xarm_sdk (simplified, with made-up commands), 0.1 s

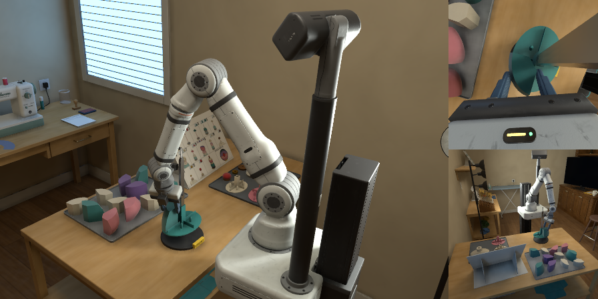R 489 -15 147, 9 -34 -94, -96 -28 1, 48. Base. Camera -305 964 977, 46 -78 -42, -86 -52 4
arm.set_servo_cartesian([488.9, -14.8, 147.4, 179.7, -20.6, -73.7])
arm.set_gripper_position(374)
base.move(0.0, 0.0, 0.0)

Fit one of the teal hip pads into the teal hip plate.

arm.set_servo_cartesian([488.5, -15.1, 142.1, 179.8, -20.6, -73.6])
arm.set_gripper_position(328)
base.move(-0.1, 0.0, 0.0)
